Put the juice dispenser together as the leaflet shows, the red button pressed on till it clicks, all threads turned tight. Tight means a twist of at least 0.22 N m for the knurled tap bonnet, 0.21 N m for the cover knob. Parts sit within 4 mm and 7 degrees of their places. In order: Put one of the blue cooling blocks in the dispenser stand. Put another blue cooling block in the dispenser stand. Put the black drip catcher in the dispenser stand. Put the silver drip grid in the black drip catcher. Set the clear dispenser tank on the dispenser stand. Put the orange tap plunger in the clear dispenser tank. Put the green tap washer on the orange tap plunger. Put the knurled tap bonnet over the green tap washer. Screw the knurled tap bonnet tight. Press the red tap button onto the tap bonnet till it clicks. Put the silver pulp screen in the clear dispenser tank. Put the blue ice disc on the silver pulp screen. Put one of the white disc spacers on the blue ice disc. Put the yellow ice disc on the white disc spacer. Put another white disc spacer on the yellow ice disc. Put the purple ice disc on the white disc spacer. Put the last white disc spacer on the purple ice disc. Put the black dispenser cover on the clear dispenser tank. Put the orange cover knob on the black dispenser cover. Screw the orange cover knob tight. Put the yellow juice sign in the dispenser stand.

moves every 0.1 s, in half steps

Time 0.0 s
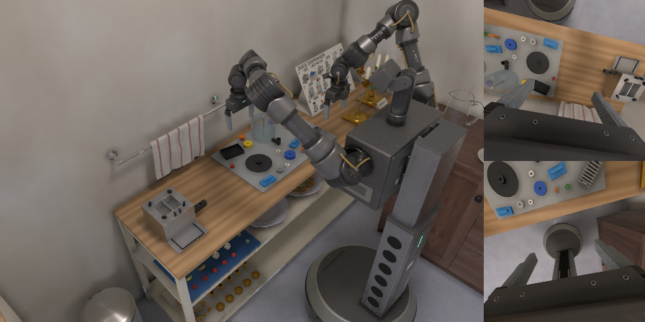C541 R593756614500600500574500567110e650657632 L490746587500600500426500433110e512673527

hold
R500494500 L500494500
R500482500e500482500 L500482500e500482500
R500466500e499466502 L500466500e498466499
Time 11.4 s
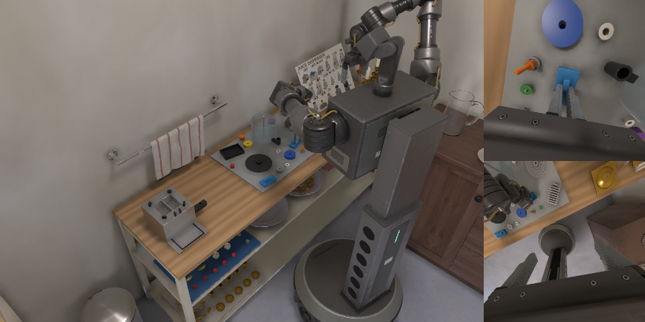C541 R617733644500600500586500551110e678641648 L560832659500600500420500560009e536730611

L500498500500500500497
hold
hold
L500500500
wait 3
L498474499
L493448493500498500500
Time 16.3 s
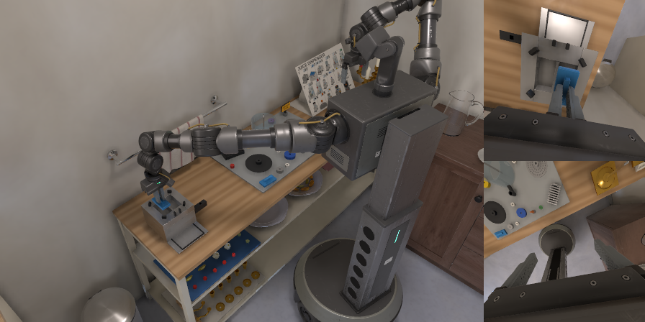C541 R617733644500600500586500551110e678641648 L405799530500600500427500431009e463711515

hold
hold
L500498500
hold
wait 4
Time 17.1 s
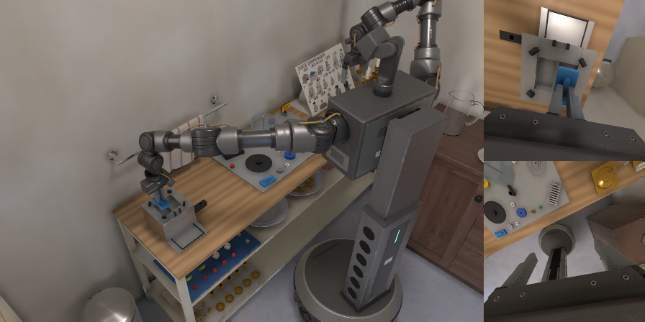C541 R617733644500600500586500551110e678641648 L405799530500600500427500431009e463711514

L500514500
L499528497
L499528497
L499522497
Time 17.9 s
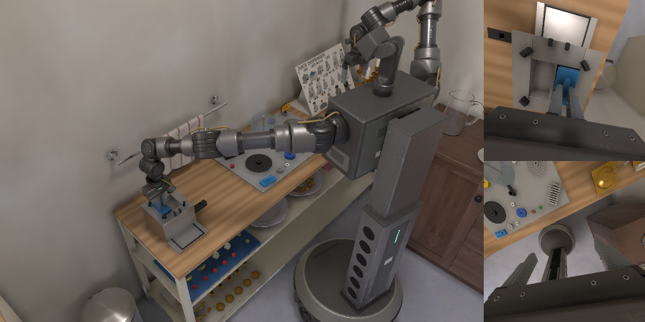C541 R617733644500600500586500551110e678641648 L405807530500600500427500431009e463716516

hold
hold
hold
hold
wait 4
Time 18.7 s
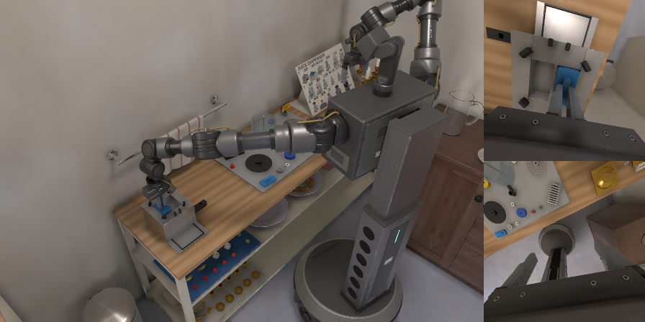C541 R617733644500600500586500551110e678641648 L405807530500600500427500431009e463716516

L503512499
L503524499
L500528500
L500522500
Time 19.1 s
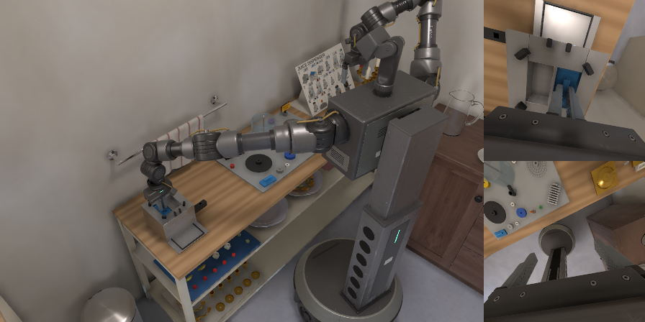C541 R617733644500600500586500551110e678641648 L406811530500600500427500431009e463719517

L500516500
L500510500
hold
hold
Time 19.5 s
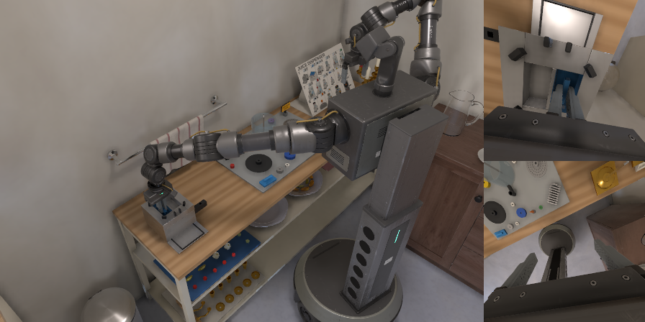C541 R617733644500600500586500551110e678641648 L406814530500600500427500431009e463720518

hold
L500502500500498500507
hold
hold
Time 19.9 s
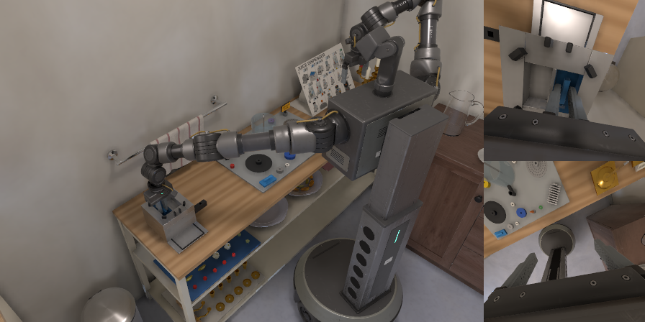C541 R617733644500600500586500551110e678641648 L406814530500600500428500431016e463721518

hold
L500494500
L500472500
L505448503500502500500
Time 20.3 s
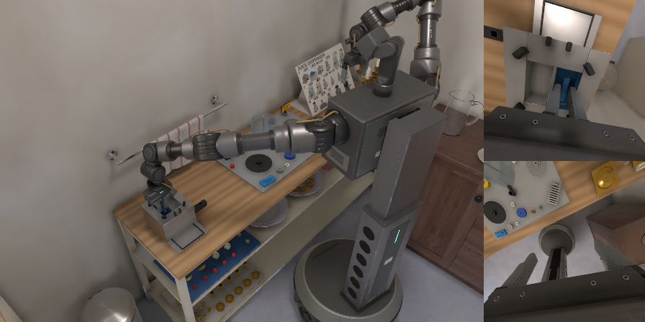C541 R617733644500600500586500551110e678641648 L405810530500600500428500431016e463719517

L525432512500510500500
L547428524500520500510
L572456536500530500500
L591490547500538500500
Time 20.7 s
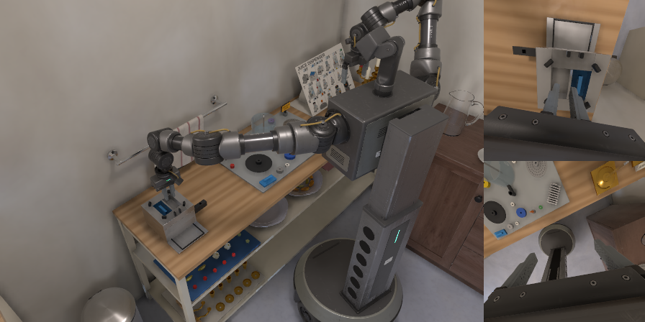C541 R618733644500600500586500551110e678641648 L417799536499600500417499444026e464710505

L601514554499542497500
L601520554499542497500
L600522553501542498500
L601522554501542498500
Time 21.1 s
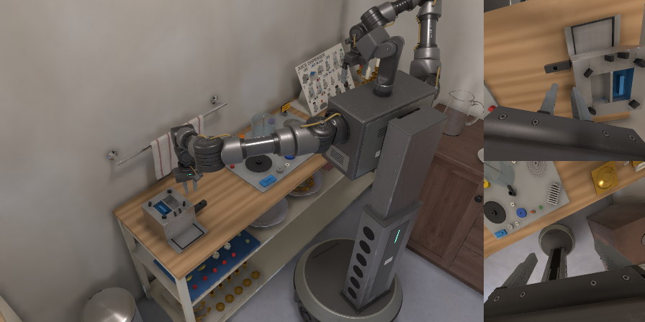C541 R617733644500600500586500551110e678641648 L438803547499600500404499471026e465711498

L604522553499544497500
L604522553501542498500
Re498500499 L600522553501542498500e493498536
L600522553499542497500
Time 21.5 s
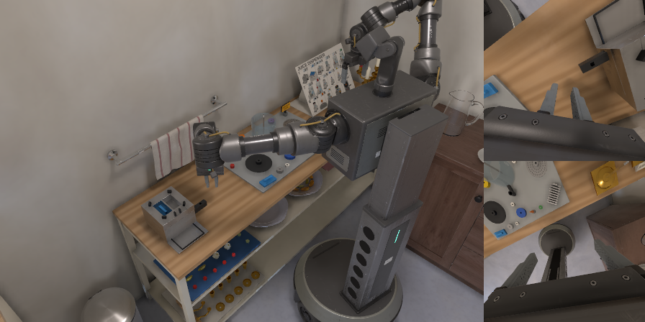C541 R617733644500600500586500551110e678641648 L459807558499600500400499503026e464712502

L600520553499542497500
L602520552501542498500
L602520552501542498500
L598520551500540500500e497508590
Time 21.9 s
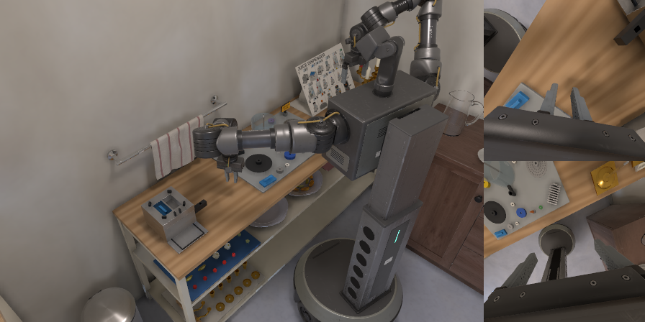C541 R617733644500600500586500551110e678641648 L480812569500600500405500533026e463713516

L600520553500542500500e501504602
L600520553501542498500
L600520553501542498500
L600520553500542500500
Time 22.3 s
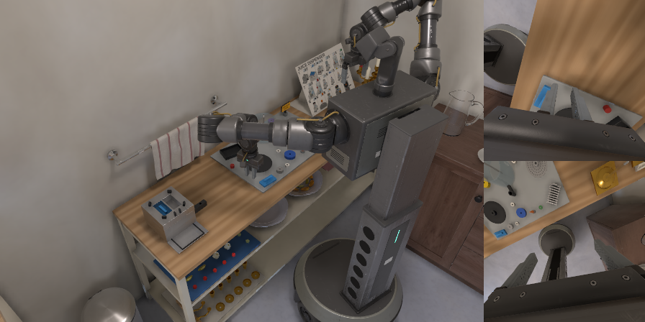C541 R617733644500600500586500551110e678641648 L498815579500600500418500557026e464716539

L595518549500540500500
L587520546498536499500e535522603
L568528536500528500500e533526580
L547536524500520500500e527526557
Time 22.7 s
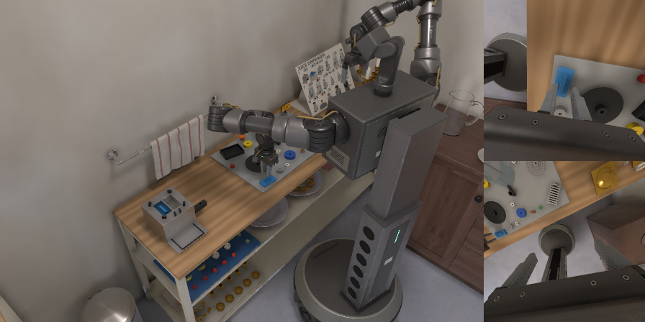C541 R618733644500600500586500551110e678641648 L517820588500600500435500576026e472721560

L524534511501510498500
L509526504
L501514498
L500504500500500500500
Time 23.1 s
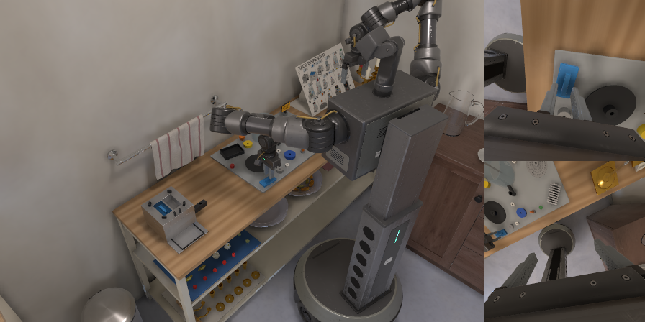C541 R617733644500600500586500551110e678641648 L520826589500600500439500579026e474725564

hold
hold
hold
hold
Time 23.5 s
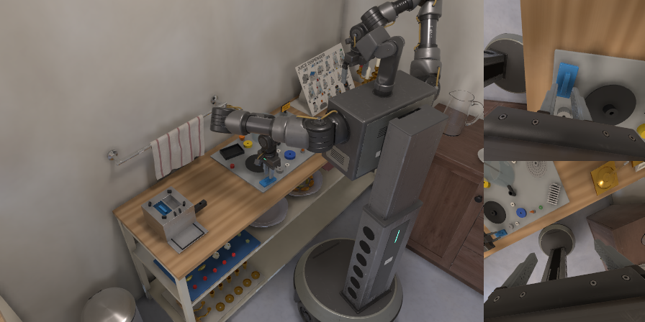C541 R618733644500600500586500551110e678641648 L520826590500600500439500579026e474725564

hold
L497514498
L494528498
L496530499
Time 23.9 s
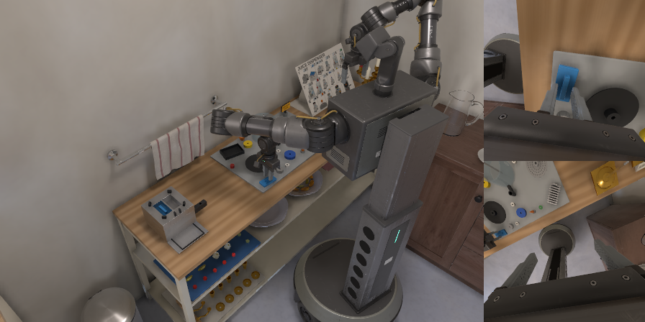C541 R618733644500600500586500551110e678641648 L519830590500600500439500579026e474727563

L498522499
hold
hold
L500500500
L500500500500500500495
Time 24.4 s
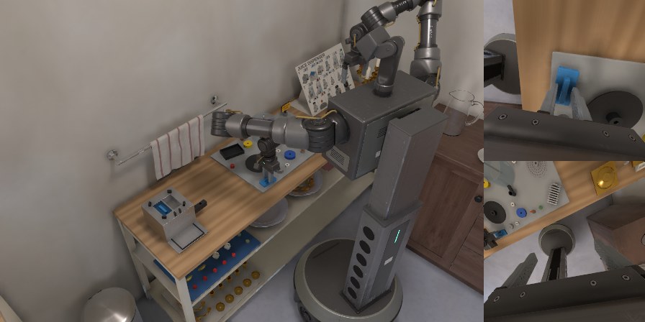C541 R617733644500600500586500551110e678641648 L519832589500600500439500579026e474730563

hold
hold
L500500500500500500495
hold
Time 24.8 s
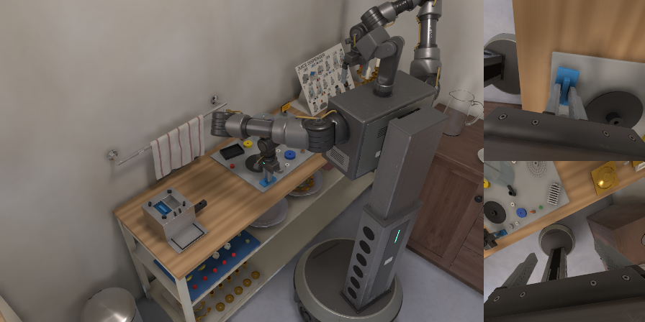C541 R617733644500600500586500551110e678641648 L519832589500600500439500579016e474730563

L500500500500500500495
hold
L500500500500500500497
hold
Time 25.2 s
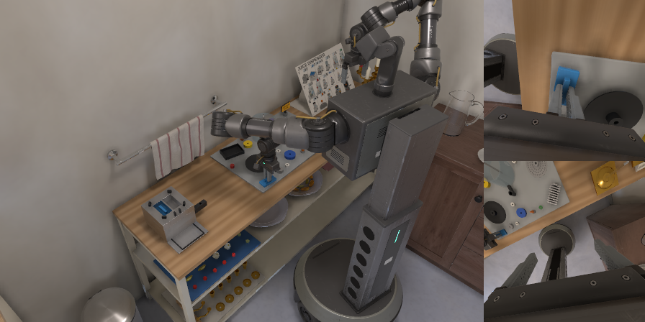C541 R617733644500600500586500551110e678641648 L519832590500600500439500579010e474730563

L500500500500500500497
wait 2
L497476498500498500500
L488454492500494500500
L460446480500482500500
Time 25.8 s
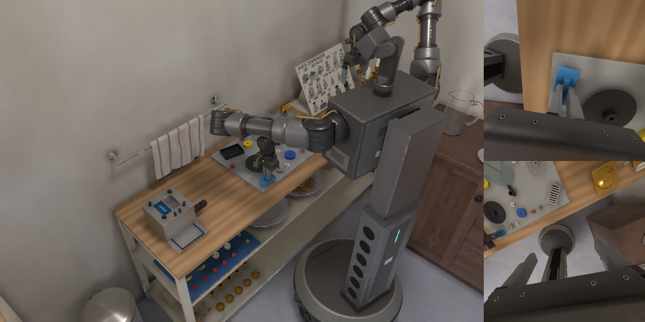C541 R617733644500600500586500551110e678641648 L518827589500600500437500578009e473726562

L431452466500468500500
L412462455500460500500e460458401
L406468454500458500500e468466397
L404472452500456500500e473468393
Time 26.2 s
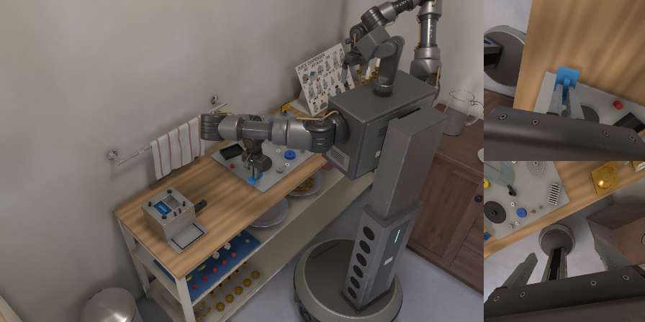C541 R617733644500600500586500551110e678641648 L501818581500600500419500559009e465718542

L406472454500456500500
L404470452499456502500
L406470454499456502500
L406472454500456500500
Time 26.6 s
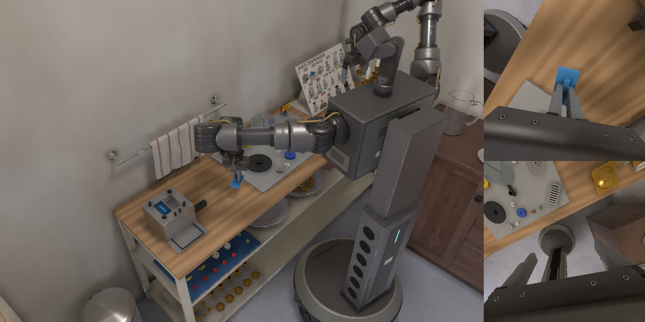C541 R618733644500600500586500551110e679641648 L481812571500600500404500529009e463713521

L406472454500458500500
L405472455500458500500
L406470454499456502500e506486444
L406470454499456502500e508486460
